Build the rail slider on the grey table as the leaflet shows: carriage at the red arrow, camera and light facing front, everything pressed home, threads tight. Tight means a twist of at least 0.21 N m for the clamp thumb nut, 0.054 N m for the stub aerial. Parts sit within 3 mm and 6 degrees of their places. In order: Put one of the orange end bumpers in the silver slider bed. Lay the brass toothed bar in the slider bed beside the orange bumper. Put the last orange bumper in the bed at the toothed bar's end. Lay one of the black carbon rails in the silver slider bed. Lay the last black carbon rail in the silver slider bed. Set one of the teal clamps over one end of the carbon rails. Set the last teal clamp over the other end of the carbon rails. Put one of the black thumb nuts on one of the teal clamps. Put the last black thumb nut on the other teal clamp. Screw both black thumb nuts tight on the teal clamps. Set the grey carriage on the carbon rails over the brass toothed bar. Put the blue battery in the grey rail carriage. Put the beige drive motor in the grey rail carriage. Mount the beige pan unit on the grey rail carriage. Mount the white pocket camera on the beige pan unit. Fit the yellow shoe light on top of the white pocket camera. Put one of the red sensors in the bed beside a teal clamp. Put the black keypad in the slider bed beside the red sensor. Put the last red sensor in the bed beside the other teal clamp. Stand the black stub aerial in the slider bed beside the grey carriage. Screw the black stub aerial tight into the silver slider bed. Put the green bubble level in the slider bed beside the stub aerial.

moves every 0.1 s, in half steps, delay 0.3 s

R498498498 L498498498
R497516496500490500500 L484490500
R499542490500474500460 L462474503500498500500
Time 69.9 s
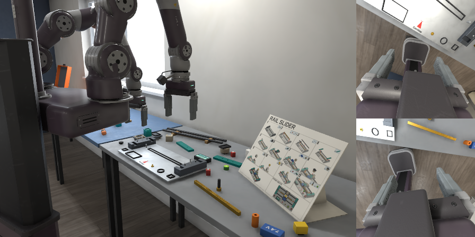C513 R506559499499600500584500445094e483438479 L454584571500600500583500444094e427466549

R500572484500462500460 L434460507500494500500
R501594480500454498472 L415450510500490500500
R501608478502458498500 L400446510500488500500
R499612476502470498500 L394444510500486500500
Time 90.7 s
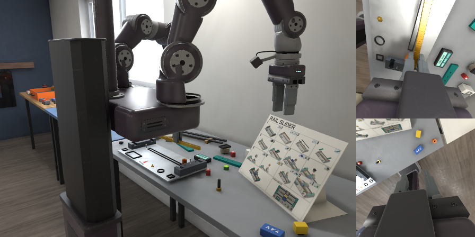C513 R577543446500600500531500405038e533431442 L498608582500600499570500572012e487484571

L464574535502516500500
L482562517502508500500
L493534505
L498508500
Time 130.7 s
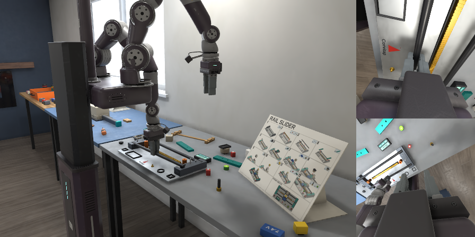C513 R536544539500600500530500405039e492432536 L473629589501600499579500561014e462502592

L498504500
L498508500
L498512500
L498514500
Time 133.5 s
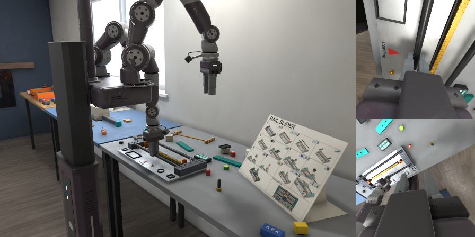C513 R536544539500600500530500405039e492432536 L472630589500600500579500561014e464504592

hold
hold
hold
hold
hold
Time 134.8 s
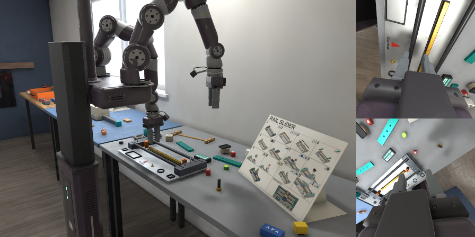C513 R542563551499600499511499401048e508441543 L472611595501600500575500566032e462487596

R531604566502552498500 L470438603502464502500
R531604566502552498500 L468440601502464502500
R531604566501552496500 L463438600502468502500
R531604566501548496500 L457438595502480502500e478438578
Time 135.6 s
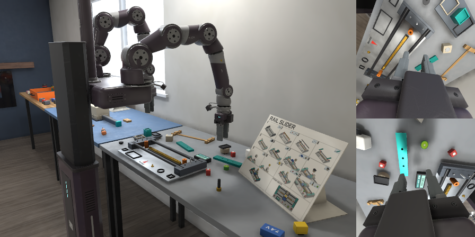C513 R557609578499600499442498419048e532483566 L463582637501600499542500591032e450458629

R506540517502508498500 L444436562502592502500e430458506
R501510506 L440432561502592502500e429458498
L436430563503592504500e434462493
L434428566503592504500
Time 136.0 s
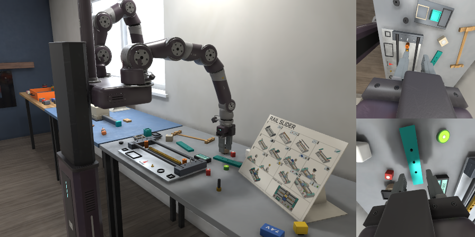C513 R561626587499600499429499430048e533505571 L453570652501600499586499551032e437447637

L433426568503586504500
L433430568501578504500
L441444559501560504500
L452462547500544502500
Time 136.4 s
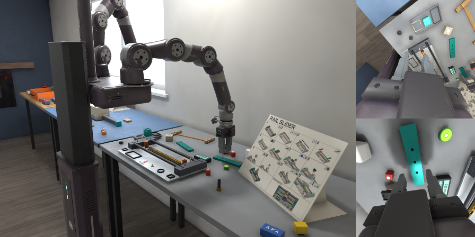C513 R561626588500600500429500430048e533506572 L440555666502600500599498485032e422439635

L471480526500524502500
hold
hold
hold
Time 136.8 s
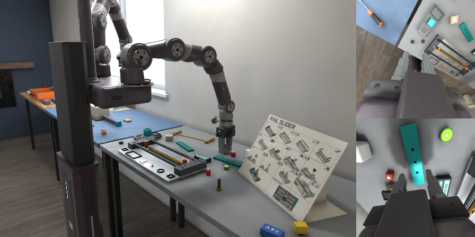C513 R561626588500600500429500430048e533506572 L429545677501600499585498448032e414435634

hold
hold
hold
L497498496
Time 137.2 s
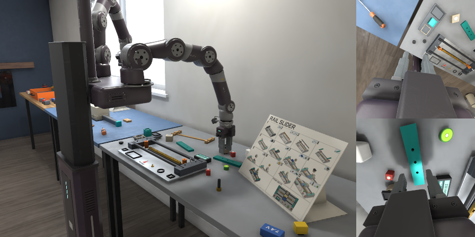C513 R562626588500600500429500430048e533506572 L429544678500600499585499447032e414435634

hold
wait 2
R500526498
R499552496
R497558494
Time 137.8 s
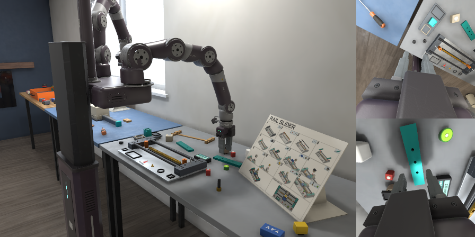C513 R561626588500600500429500430048e533506572 L429544678500600499585499447032e414435634

R499548496
R498528498
hold
hold
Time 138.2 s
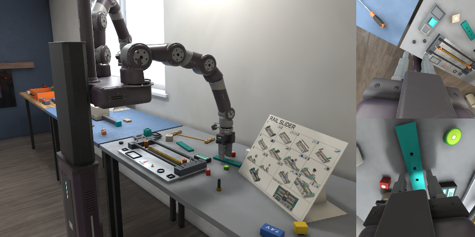C513 R562637587499600500429499430048e532518571 L429544678500600499585499447032e414435634

R498498498500500500460
R500498498500500500460
R500498498500500500461
hold
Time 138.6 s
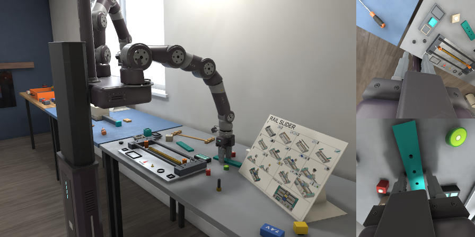C513 R561638587500600500429500430040e532519571 L428544678500600499585499447032e414435634

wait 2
R495470497500490500500
R486440490500476500500
R468424474500450500500
R443426455500426500500
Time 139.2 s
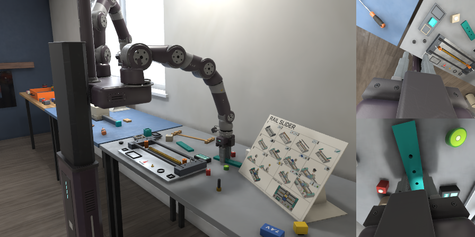C513 R561638587500600500429500430034e532519571 L429544678500600499585499447032e414435634

R430438443500418500500
R423450438498422502500
R416458433496444503500
R409462428498466502500
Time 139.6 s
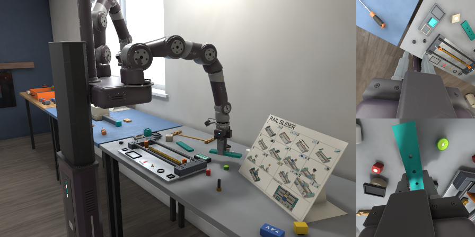C513 R553623581501600501464501407034e533497569 L429544678500600499585500447032e414435634

R407468426500466502500
R410474430500454500500e500474470 Le500502500
R414484433498434500500
R421498438496422501500
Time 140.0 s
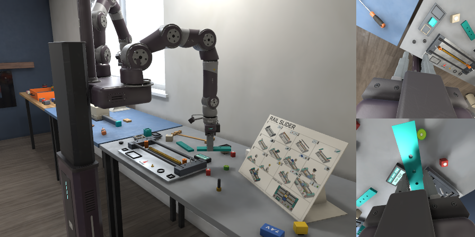C513 R538615569501600500498500400034e531488565 L429544678500600499585499447032e414435634

R441522452498432500500
R461536469498452500500
R482526484498476500500
R493508495
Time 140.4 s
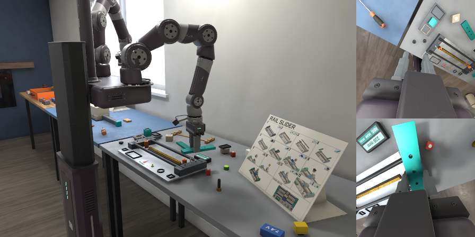C513 R520612555500600501543500410034e532486558 L428544677500600499585499447032e414435634

hold
hold
hold
hold
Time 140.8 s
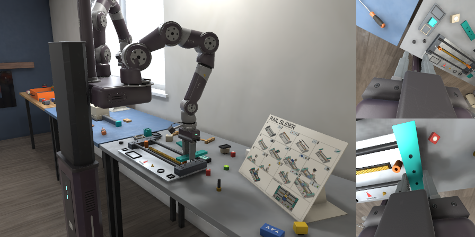C513 R515618551500600500562500421034e533493556 L429544678500600499585500447032e414435634

R498498500
R494500501
R490502501
R490504501
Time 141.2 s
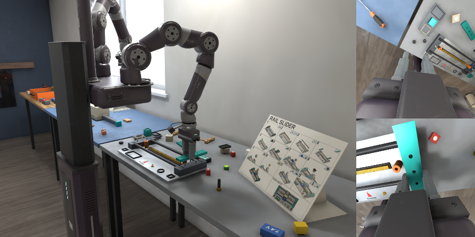C513 R515618551500600500562500421034e533493556 L429544678500600499585500447032e414435634

R492504501
R496504499
R498504498
R498504498
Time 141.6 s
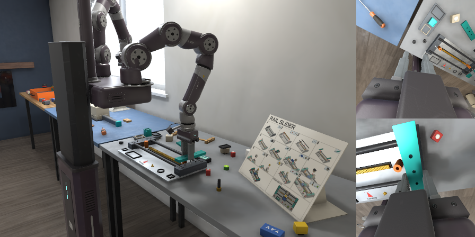C513 R513619551500600500562500421034e533494557 L429544678500600499585499447032e414435634

R498502498
R500502498
R500506500
R498508500
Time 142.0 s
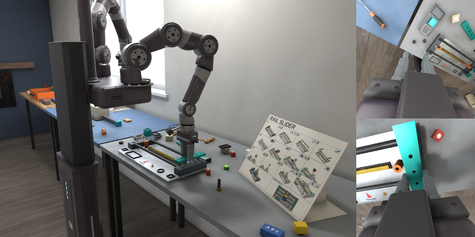C513 R513620551500600500562500421034e533496558 L429544678500600499585500447032e414435634

R498508498
R498508498
R500508498
R500506500
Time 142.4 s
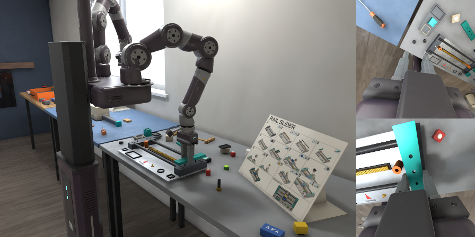C513 R513622551500600500562500421034e533497558 L429544678500600499585499447032e414435634

R498504500
R498504500
R500506498
R500508498
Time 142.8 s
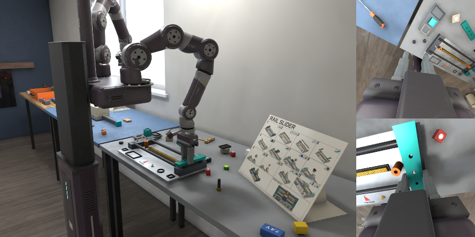C513 R513624551500600500562500421034e533499558 L429544678500600499585499447032e414435634

R498508500
R498506500
R500504498
R500504498
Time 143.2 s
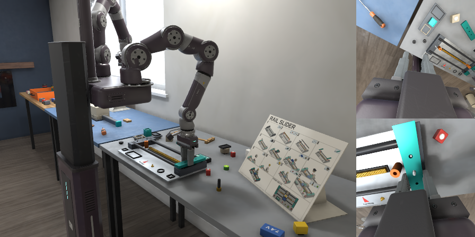C513 R513626551500600500562500421034e533501558 L429544678500600499585499447032e414435634

hold
hold
R500502498500500500510
R500500498500500500508
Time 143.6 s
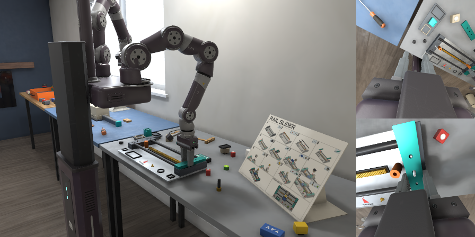C513 R513626551500600500562500421034e533502558 L428544678500600499585499447032e414435634

R498498498
hold
hold
hold
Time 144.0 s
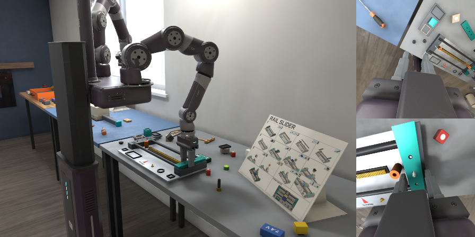C513 R513626551499600500562500421042e533502557 L429544678500600499585500447032e414435634

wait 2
R498468498
R499442506500498500507
R496448547500486500500
R494468590500472500500
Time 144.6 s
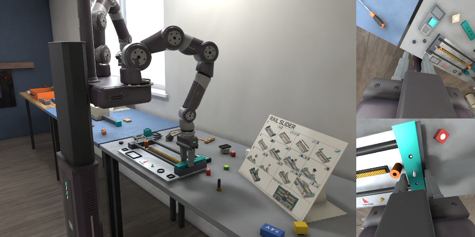C513 R513626551500600500562500421042e533502558 L429544678500600499585499447032e414435634

R494482616500462500500
R493492624502454500500 L498500502
R493496626502446500500
R493498622502440502500
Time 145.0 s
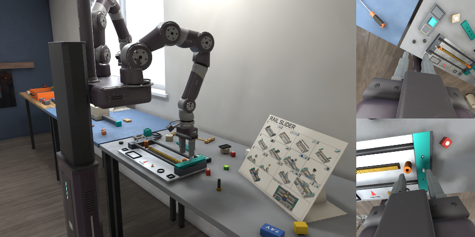C513 R513617560500600500569500428049e528491569 L429544677500600500585500447032e414435634

R493498622502442502500
R495496622502446500500
R495496622502448500500
R497498622500450500500
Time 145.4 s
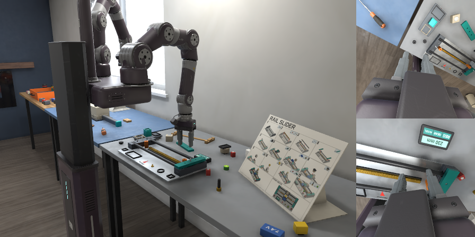C513 R511616590500600499593500464049e510488592 L428544678500600499585500447032e414435634

R493500622500446500500
R493502622502444500500
R494514620502446500500
R495526610502454502500
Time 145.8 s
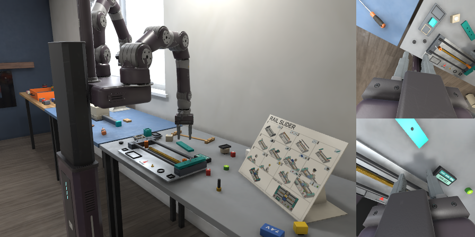C513 R511616613500600499600500496049e503490599 L428544678500600499585500447032e414435634

R495538579502466502500
R498544547504478499500
R499530522504488499500
R499510506
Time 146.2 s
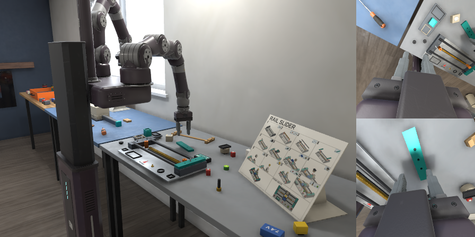C513 R510619638500600499594501534049e496501606 L428544678500600499585499447032e414435633

hold
hold
R501526494
R503552492500498500500
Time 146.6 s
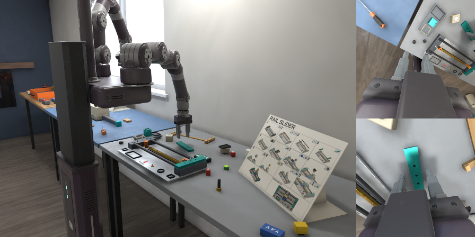C513 R510626645500600499590500544049e494511607 L428544678500600499585499447032e414435633

R503560492
R501548494
R499528494
hold
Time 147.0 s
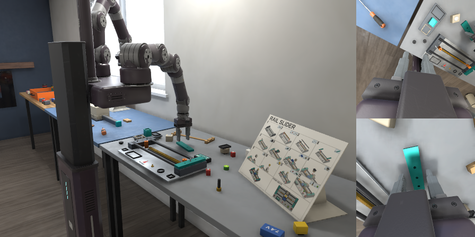C513 R510633644500600499589501545049e494521606 L428544678500600499585499447032e414435634

R498500498
R500500498502500500460
R500498498502500500460
R500498498500500500460
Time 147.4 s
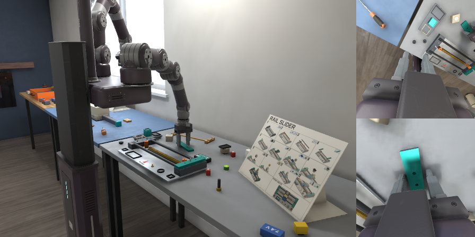C513 R510638644500600500589500545049e494525605 L428544678500600499585499447032e414435634

R500498498500500500490
R500498498500500500490
R499498496500500500490
hold
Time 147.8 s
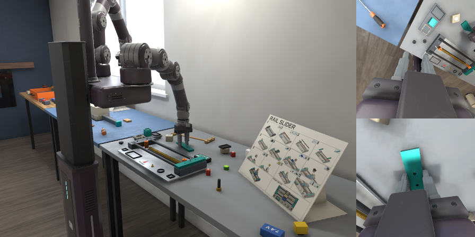C513 R510638644500600500589500545034e494525605 L428544678500600499585499447032e414435634

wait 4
R494466497500506500500
R481436497500516500500
R449418497500538500500
R414420494498558500500
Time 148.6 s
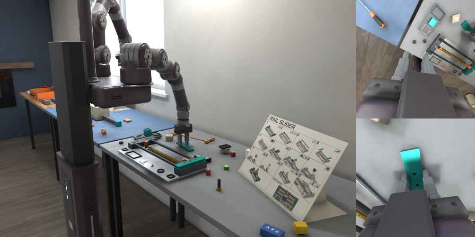C513 R509636643500600500590500543034e494522606 L428544678500600499585499447032e414435634

R390428493498576502500
R380442492498588502500
R378454493500592502500
R376462493500592502500
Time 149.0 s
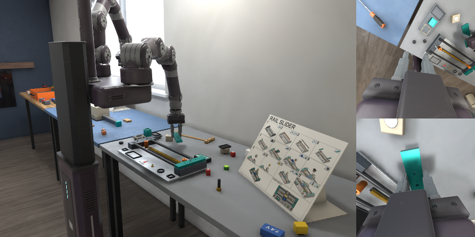C513 R497622643501600501599499513034e488506609 L428544678500600499585499447032e414435634

R372474491500586502500
R376486491500574502500
R406512493501554504500
R443532496501534504500
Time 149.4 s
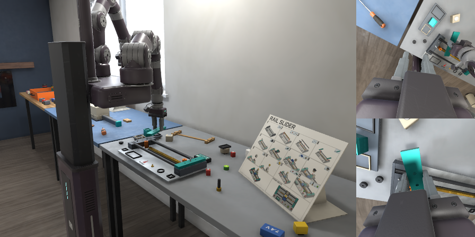C513 R468613642501600500581499442034e466492611 L428544678500600499585499447032e414435634

R473528498500516502500
hold
hold
hold
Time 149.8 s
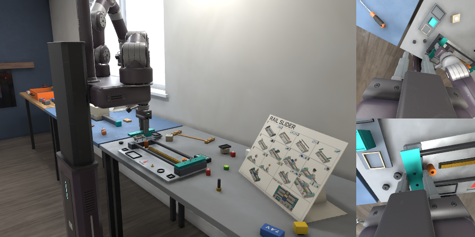C513 R454617641500600500562500422034e457495612 L428544678500600499585499447032e414435634

hold
R501500496
R503504495
R505504493
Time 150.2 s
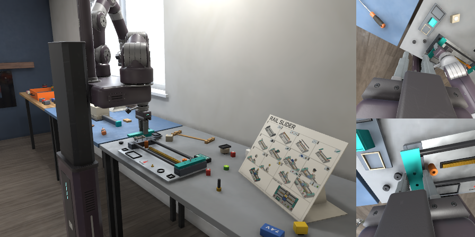C513 R454618642500600500562500422034e457496612 L428544678500600499585499447032e414435634

R507504493
R505504495
R502504498
R500502498
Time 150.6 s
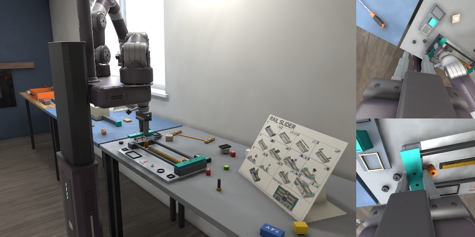C513 R455619641500600500562500422034e457497612 L428544678500600499585499447032e414435634

R499504496
R499504496
R500504498
R500506498
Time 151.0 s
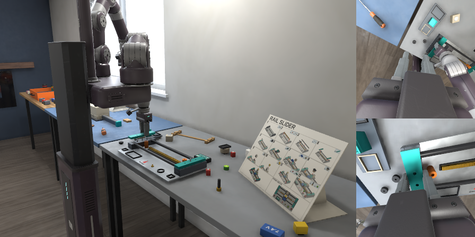C513 R455620641500600500562500422034e458498612 L428544678500600499585499447032e414435634

R500508498
R500508498
R500508498
R500506498
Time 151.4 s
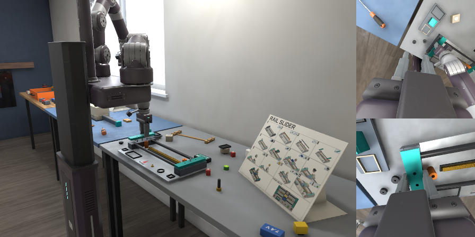C513 R455622641500600500562500422034e458500612 L428544678500600499585499447032e414435634

R500504498
R500504498
R499504496
R499506496
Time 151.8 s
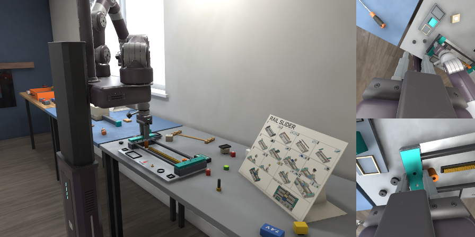C513 R455624641500600500562500422034e458502612 L428544678500600499585499447032e414435634

R499508496
R500506498
R500504500
R500504498
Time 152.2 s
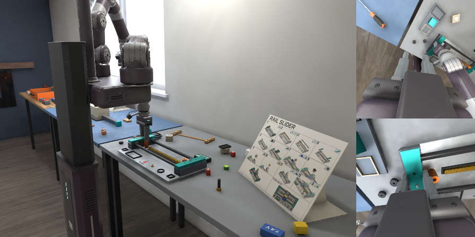C513 R455626641500600500562500422034e458504612 L428544678500600499585499447032e414435634

hold
hold
hold
R499502496500502500510
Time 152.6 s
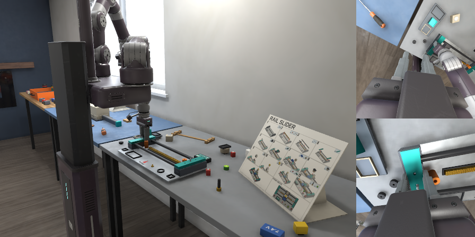C513 R455627641500600500562500421034e458505612 L428544678500600499585499447032e414435634

R499498496500500500508
hold
hold
R500498498
hold
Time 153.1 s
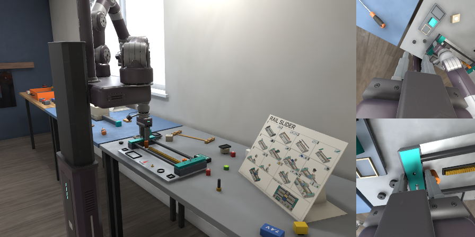C513 R455627641500600500562500421042e457505612 L428544678500600499585499447032e414435634

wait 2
R499470496
R494442499
R460444518500492500500
R424466537500478500500
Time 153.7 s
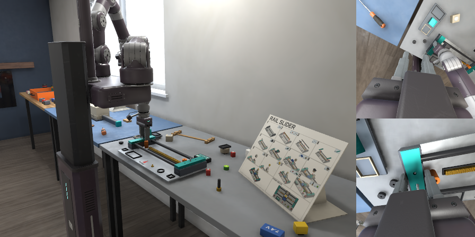C513 R455627641500600500562500421042e457505612 L428544678500600499585499447032e414435634

R413494542500450500500
R426516536500428500500
R451536523500432500500
R475544511500448502500
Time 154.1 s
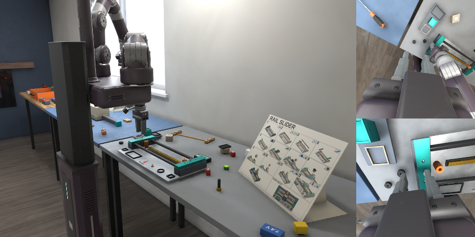C513 R447617645500600500568500426042e452498612 L429544678500600499585500447032e414435634

R490530503500472502500
hold
hold
hold
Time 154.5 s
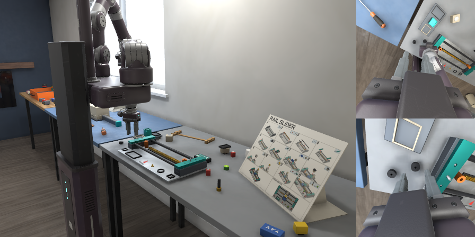C513 R436624651501600499593499464042e445509611 L428544678500600499585499447032e414435633

R501528496
R503552494
R503542494
R501516496
